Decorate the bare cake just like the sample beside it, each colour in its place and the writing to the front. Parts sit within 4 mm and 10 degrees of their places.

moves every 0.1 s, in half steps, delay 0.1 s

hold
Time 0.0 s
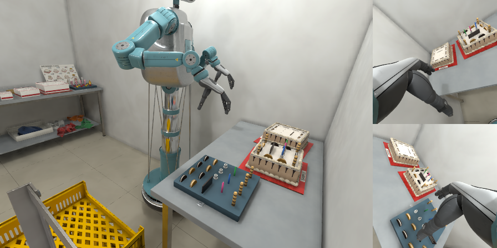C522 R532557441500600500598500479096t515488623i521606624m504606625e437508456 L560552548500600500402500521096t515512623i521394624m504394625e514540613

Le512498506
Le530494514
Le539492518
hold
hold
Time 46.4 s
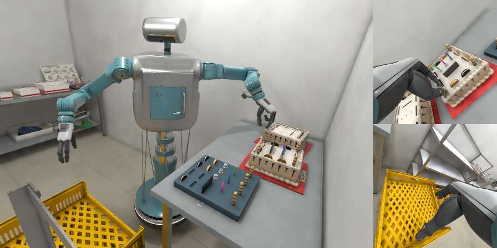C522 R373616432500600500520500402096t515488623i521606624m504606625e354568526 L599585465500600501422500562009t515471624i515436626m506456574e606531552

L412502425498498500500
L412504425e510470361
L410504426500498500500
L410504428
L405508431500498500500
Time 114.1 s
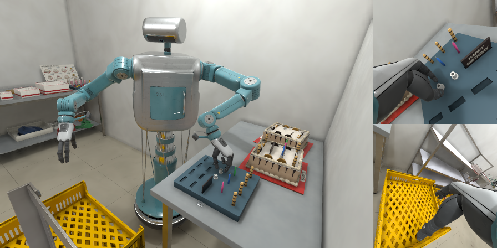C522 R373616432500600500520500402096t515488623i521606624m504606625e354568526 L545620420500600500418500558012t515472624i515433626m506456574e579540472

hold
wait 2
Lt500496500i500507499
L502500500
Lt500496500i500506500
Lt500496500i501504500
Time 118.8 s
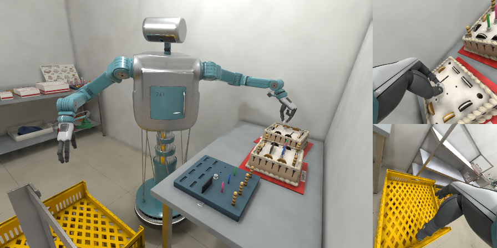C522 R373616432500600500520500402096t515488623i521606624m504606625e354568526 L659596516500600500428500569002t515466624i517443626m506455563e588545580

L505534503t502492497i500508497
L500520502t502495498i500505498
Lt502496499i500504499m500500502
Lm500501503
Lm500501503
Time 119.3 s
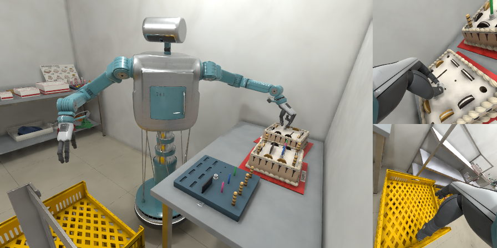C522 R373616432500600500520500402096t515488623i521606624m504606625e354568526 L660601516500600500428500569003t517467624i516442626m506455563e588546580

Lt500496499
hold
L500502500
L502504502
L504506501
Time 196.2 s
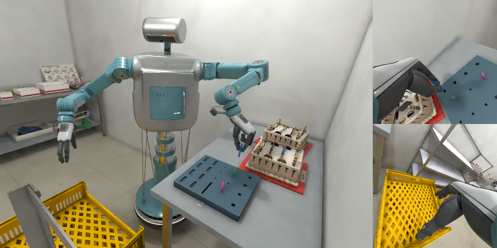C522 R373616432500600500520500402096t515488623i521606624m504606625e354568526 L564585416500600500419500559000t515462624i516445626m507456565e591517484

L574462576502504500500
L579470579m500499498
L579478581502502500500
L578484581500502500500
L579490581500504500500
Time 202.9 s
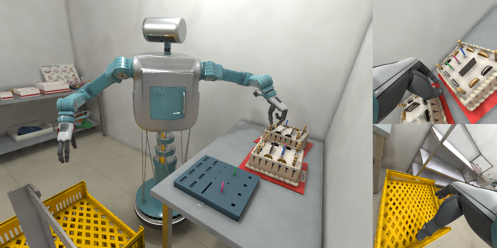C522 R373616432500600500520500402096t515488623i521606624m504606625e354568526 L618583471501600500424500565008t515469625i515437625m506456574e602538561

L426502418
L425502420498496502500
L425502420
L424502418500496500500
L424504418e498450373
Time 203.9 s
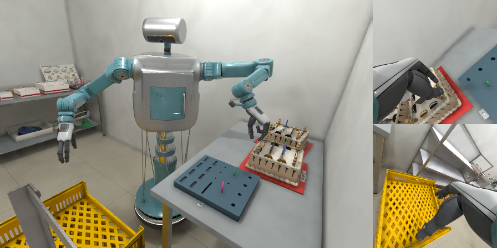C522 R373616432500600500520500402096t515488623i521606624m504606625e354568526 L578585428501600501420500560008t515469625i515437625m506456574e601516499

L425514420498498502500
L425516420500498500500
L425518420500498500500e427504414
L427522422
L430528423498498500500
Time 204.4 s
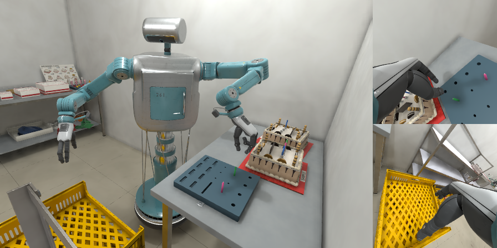C522 R373616432500600500520500402096t515488623i521606624m504606625e354568526 L558590407500600501419499558008t515469625i515437625m506456574e583518474

L430538425
L433548429
L446560442498500498500
L464572459e434548470
L483576479
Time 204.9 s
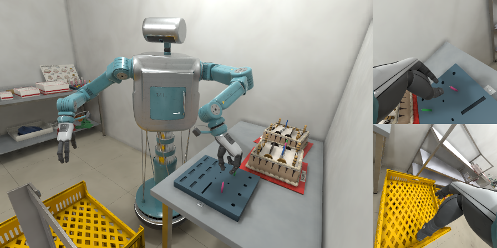C522 R373616432500600500520500402096t515488623i521606624m504606625e354568526 L542604390500600501418500557008t515469625i515437625m506456574e561530461

L496570493
L502556500
L502540502
L500524500
L500512500
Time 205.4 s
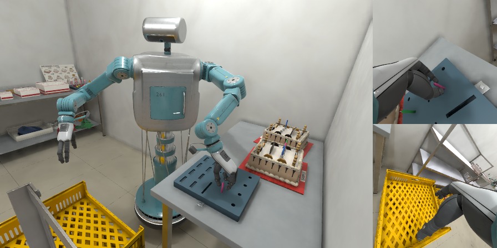C522 R373616432500600500520500402096t515488623i521606624m504606625e354568526 L542617390500600500418500557008t515469625i515437625m506456574e557538460

hold
hold
hold
Lt500494500i500504500
hold
Lt500494500
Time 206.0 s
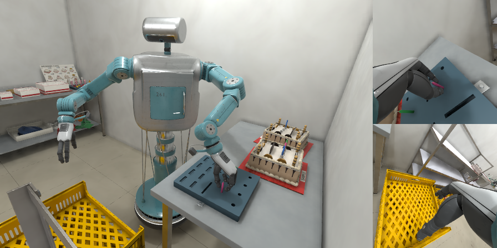C522 R373616432500600500520500402096t515488623i521606624m504606625e354568526 L542618389500600500418500558003t515466625i516440625m506456574e557539460

Lt500495500i500504500
Lt500495500i500504500
Lt500495500i501504500
Lt500498499i500502499
Lt501494498i501505498m500500499
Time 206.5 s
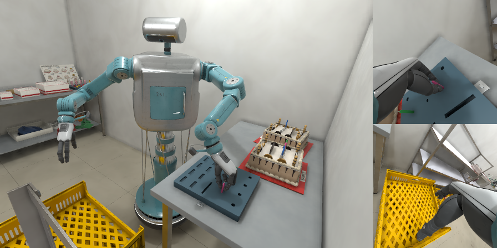C522 R373616432500600500520500402096t515488623i521606624m504606625e354568526 L542618389500600500418500558000t515461625i516442626m506456574e557538460

Lt501491496i501509496m500500497
hold
L500492500t501491497m500500497
L500478500i501508498m500500497
L502458502m500500497
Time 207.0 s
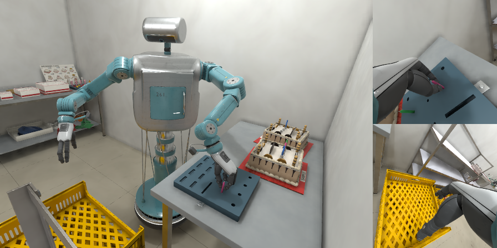C522 R373616432500600500520500402096t515488623i521606624m504606625e354568526 L542614389500600500418500558000t515461624i516443625m507456570e558537460

L505440505m500500497e521456503
L514424515e535444511
L527414531502502500500m500500497e554438523
L543418546e569440536
L556428557e578448548
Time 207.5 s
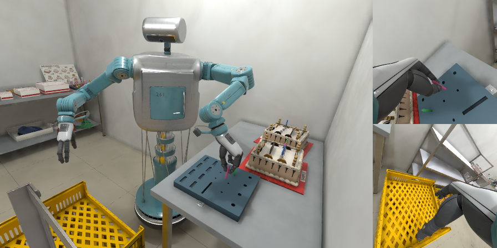C522 R373616432500600500520500402096t515488623i521606624m504606625e354568526 L549594397500600500419501558000t515461624i516444625m507456566e570523465

L564440566500502500500m500500497e583452561
L567448571
L570458577502502502500
L573466578502502502500m500499498
L575474578502504500500
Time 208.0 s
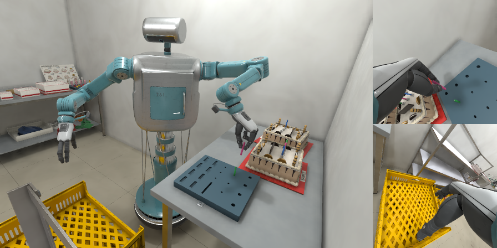C522 R373616432500600500520500402096t515488623i521606624m504606625e354568526 L565583415500600499420500560000t515461624i516444625m507456564e591515484

Re500500500 L575478580e563494597
L575480580502502500500e555502600
L575482580502502500500e551512610
L575488580500502500500e542522614
L576490582500504500500
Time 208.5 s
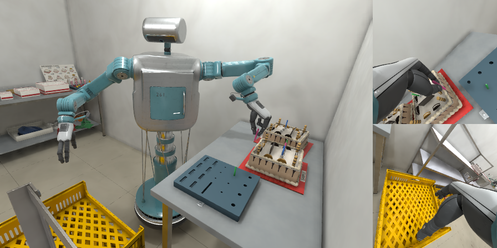C522 R373616432500600500520500402096t515488623i521606624m504606625e354568526 L585578436500600499422500562000t515461624i516444625m507455563e606517512

L576492582
L578492581502502500500
L577494579502502500500
L577496579502504500500
L576498582
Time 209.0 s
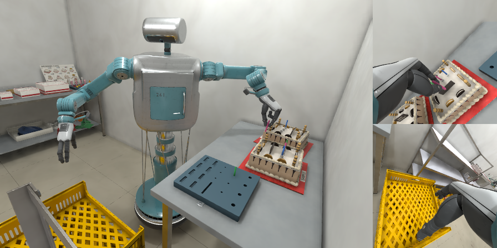C522 R373616432500600500520500402096t515488623i521606624m504606625e354568526 L607576460500600500424500565000t515461624i516444625m507455563e608531544

L576498583500502500500
L576500582500502500500e463556584
L578500581e461552572
L577502579502504500500e462540560
L578504581e462530558
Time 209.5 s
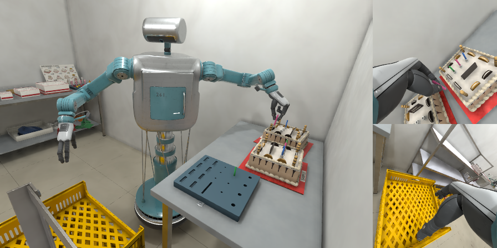C522 R373616432500600500520500402096t515488623i521606624m504606625e354568526 L628576481499600500426499567000t515461624i516444625m507455563e598544566

L576508582500502498500e464522549
L576510582500502498500e468518540
L575514580e474518528
L575518580502502500500e478516521
L572526576
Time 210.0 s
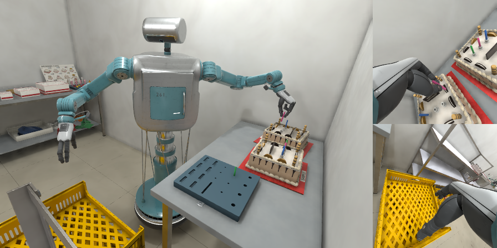C522 R373616432500600500520500402096t515488623i521606624m504606625e354568526 L648580503499600500427500568000t515461624i516444625m507455563e590550576

L567534571500502500500
L557542561
L543548546
L527548529e494516499
L514544515e493520497
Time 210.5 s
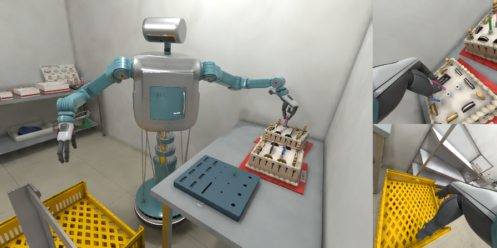C522 R373616432500600500520500402096t515488623i521606624m504606625e354568526 L660591516499600500427500569000t515461624i516444625m507455563e588552578

L506532507
L502516502
L500506500
hold
hold
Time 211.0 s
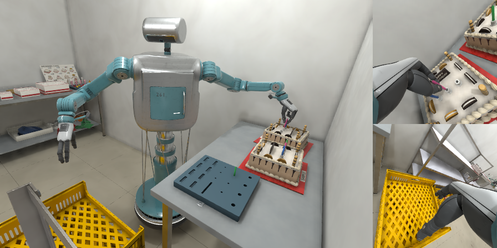C522 R373616432500600500520500402096t515488623i521606624m504606625e354568526 L660595516500600500427500569000t515461624i516444625m507455563e587554577

hold
L498502500497502497500
L496506501495502495500
L497508503493500495500
L498510502
L500512500
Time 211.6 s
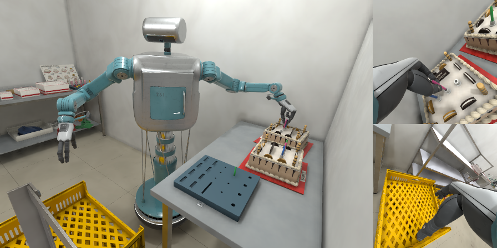C522 R373616432500600500520500402096t515488623i521606624m504606625e354568526 L660596516503600496428505569000t515461624i516444625m507455563e585556579

L500512500
L498512502
L498512502
L498512502
L500508500i502509497
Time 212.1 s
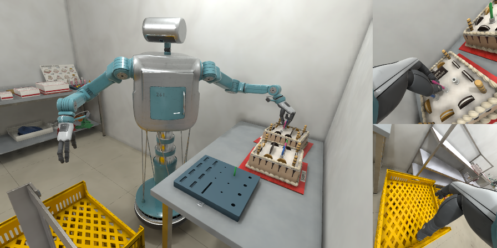C522 R373616432500600500520500402096t515488623i521606624m504606625e354568526 L659599517503600496428505569000t515461624i516444625m507455563e584557579

hold
hold
Lt501492498
Lt500496499i500504499
Lt500500499i499500500
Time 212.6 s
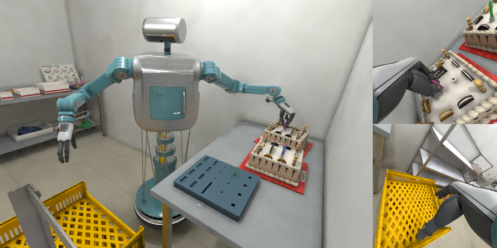C522 R373616432500600500520500402096t515488623i521606624m504606625e354568526 L659600517503600496428505569000t515461625i517444625m507455563e584557579

Lt500501500i500499500
L500500500500498500500t500502500i500498500
L500496500t500502500i500498500
L500488502t500503500i499496500
L500472500t500506500i499495500m500500502
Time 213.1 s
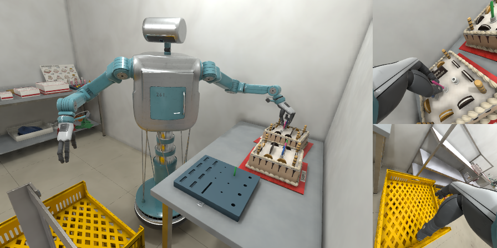C522 R373616432500600500520500402096t515488623i521606624m504606625e354568526 L659598517503600496427504568002t515465624i516440626m507455563e584556579

L497458497i499497500m500501507
L486448485m500501505e504490501
L471446470m500501507
L447456448m499499504
L429474430502498500500e505494497
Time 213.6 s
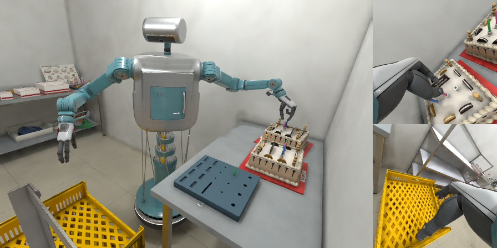C522 R373616432500600500520500402096t515488623i521606624m504606625e354568526 L653586510503600496427505568007t515469624i515437626m507456570e585553580

L421486419m500500502e510500490
L420490417500496502500m500500502e516500482
L421492419e523494476
L420494417500496502500m500500502e532486468
L420496417e538482459
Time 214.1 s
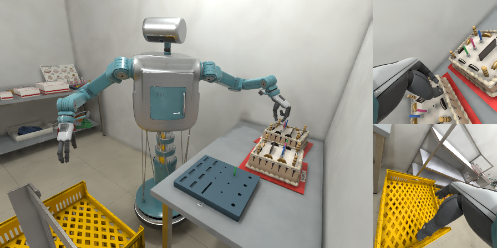C522 R373616432500600500520500402096t515488623i521606624m504606625e354568526 L632584489503600498425504566007t515469624i515438626m506456573e591552574

L420496417500496502500m500501501e542478452
L421498419e547466436
L421498419500496502500e551452427
L421496419500496502500e552430413
L421498419500496502500e549414397
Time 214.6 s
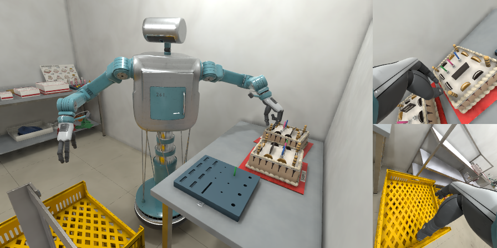C522 R373616432500600500520500402096t515488623i521606624m504606625e354568526 L609583465502600499422503563007t515469624i515438626m506456574e604540556

L418502418500496502500e537418381
L416506416500496502500
L420504417500496502500
L421508419500496502500
L419512420
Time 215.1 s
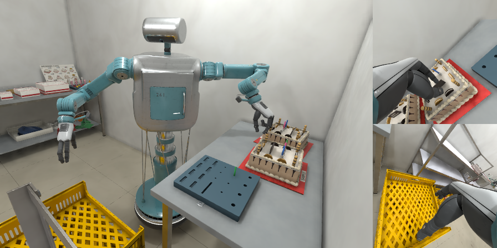C522 R373616432500600500520500402096t515488623i521606624m504606625e354568526 L587584444501600500420501560007t515469624i515438626m506456574e608522522

L418516418500498502500
L421520419498496502500
L423528421
L426542424500498500500
L431554431e438516405
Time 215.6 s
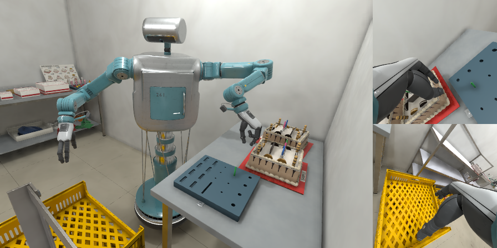C522 R373616432500600500520500402096t515488623i521606624m504606625e354568526 L568591424500600500419500558007t515469624i515438626m506456574e596520489

L447570446e445528426
L465582463498500500500e458542448
L482584484e473546469
L495574495e482540482
L500558500
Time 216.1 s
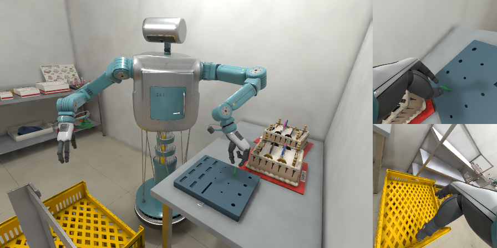C522 R373616432500600500520500402096t515488623i521606624m504606625e354568526 L560611416500600500418500558007t515469624i515438626m506456574e585529476

L500544502
L500524500
L500510500
hold
hold
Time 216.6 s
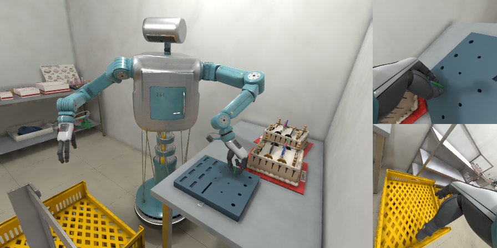C522 R373616432500600500520500402096t515488623i521606624m504606625e354568526 L560618416500600500418500558007t515469624i515438626m506456574e584533475

L502500500
hold
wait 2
Lt500495500i501506500
L498500498
Lt500495500i501506500
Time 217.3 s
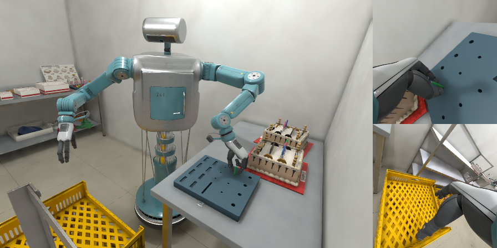C522 R373616432500600500520500402096t515488623i521606624m504606625e354568526 L560618416500600500418500558002t515466625i516441626m506457574e584533475

Lt500495500i500506500
Lt500495500i500506500
Lt500498499i500504499
Lt501496498i501506497m500500499
Lt501492497i502509496m500500497
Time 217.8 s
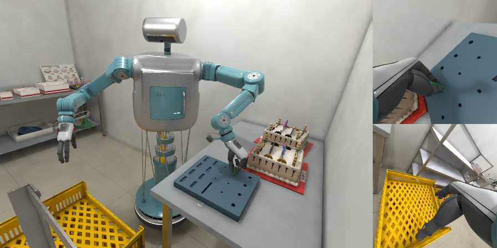C522 R373616432500600500520500402096t515488623i521606624m504606625e354568526 L560618416500600500418500558000t515464625i516445626m506457574e584533475

L500492500t501490496i502510496
L500478500t501490497m500500497
L502458502i501509497m500500497
L503440503m500500497
L508422508m500500497e518454518
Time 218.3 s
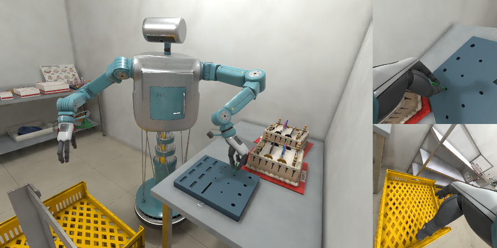C522 R373616432500600500520500402096t515488623i521606624m504606625e354568526 L560609416500600500418500558000t515463624i516446626m506456569e586529477

L516408515e527444531
L528406526502502500500m500500497e540448549
L542412540502504500500e545458562
L553422554e553466580
L561434562500502500500m500500497e553478591
